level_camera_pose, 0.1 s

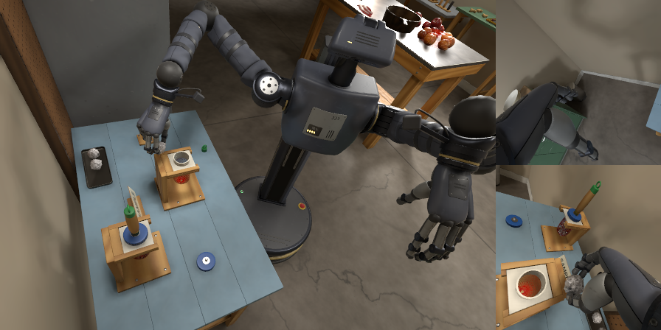R -157 676 601, -1 100 0, -31 0 -95, 32, tips 16 22 124, 24 68 125, 6 70 125, -10 42 58, -22 41 53. L 398 423 250, 0 100 0, 16 0 99, 96, tips 15 12 123, 21 -106 124, 4 -106 125, -13 -107 122, -28 -104 102. Base. Camera 915, 14 76 63, 98 -19 0
R461669400499600500469500405032t500500500i500500500m500500500r500500500l500500500 L599606313500600500516500599096t500500500i500500500m500500500r500500500l500500500 B500500500

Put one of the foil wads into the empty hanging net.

R473668400500600500475500403017t500507498i499496499m500497499l501499501
